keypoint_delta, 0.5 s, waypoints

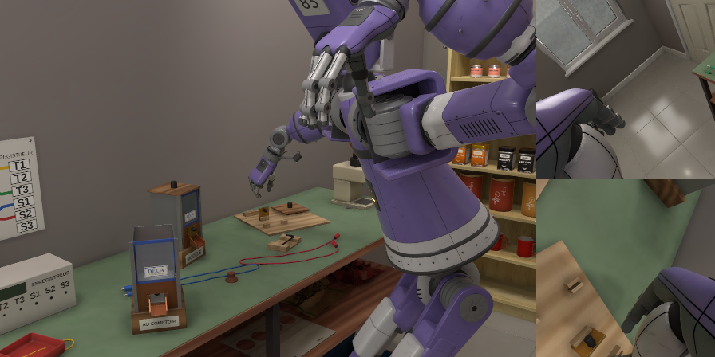R -22 489 1841, 4 80 60, -77 41 -49, 16, tips 15 25 124, 15 69 125, 6 44 74, -10 40 66. L 93 82 707, 0 100 0, 77 0 64, 96, tips 15 12 123, 21 -106 124, 4 -106 125, -13 -107 122. Base. Camera 611, 0 23 97, 100 2 0

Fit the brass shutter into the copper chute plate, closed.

R501535508505497504498500501t500500500i500500500m500500500r500500500 L500500500
